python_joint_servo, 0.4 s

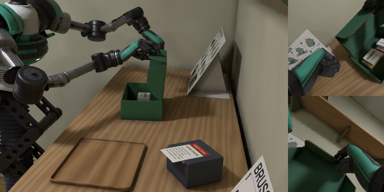R joints 60 37 -72 111 -45 -60 93, 604 -31 233, 93 13 -35, 34 6 94, 2, tips 14 40 123, 21 57 126, 1 57 125, -10 43 56, -22 41 51. L joints 67 47 -50 103 56 -80 35, 568 174 164, -1 -5 -100, -98 18 0, 0, tips 15 -42 123, 24 -50 126, 6 -49 125, -10 -42 61, -22 -40 55. Torso joints 269. Base. Camera 769 -1414 533, -14 94 -32, 99 16 2
right.servo_j([1.042, 0.645, -1.265, 1.943, -0.778, -1.048, 1.628])
right.gripper.move(0.002)
right.move_thumb(0.014, 0.040, 0.123)
right.move_index(0.021, 0.057, 0.126)
right.move_middle(0.001, 0.057, 0.125)
right.move_ring(-0.010, 0.043, 0.056)
right.move_little(-0.022, 0.041, 0.051)
left.servo_j([1.177, 0.821, -0.868, 1.797, 0.975, -1.390, 0.607])
left.gripper.move(0.000)
left.move_thumb(0.015, -0.042, 0.123)
left.move_index(0.024, -0.050, 0.126)
left.move_middle(0.006, -0.049, 0.125)
left.move_ring(-0.010, -0.042, 0.061)
left.move_little(-0.022, -0.040, 0.055)
torso.move(0.269)
base.move(0.000, 0.000, 0.000)

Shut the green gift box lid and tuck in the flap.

right.servo_j([1.151, 0.646, -1.215, 1.992, -0.338, -1.086, 1.384])
right.gripper.move(0.026)
right.move_thumb(0.014, 0.025, 0.125)
right.move_index(0.024, 0.069, 0.125)
right.move_middle(0.004, 0.072, 0.125)
right.move_ring(-0.010, 0.043, 0.062)
right.move_little(-0.021, 0.040, 0.058)
left.servo_j([1.180, 0.821, -0.868, 1.797, 0.975, -1.393, 0.607])
left.move_thumb(0.014, -0.044, 0.123)
left.move_index(0.024, -0.049, 0.125)
left.move_middle(0.006, -0.048, 0.125)
left.move_little(-0.021, -0.040, 0.054)
torso.move(0.268)
base.move(0.000, 0.000, -0.001)
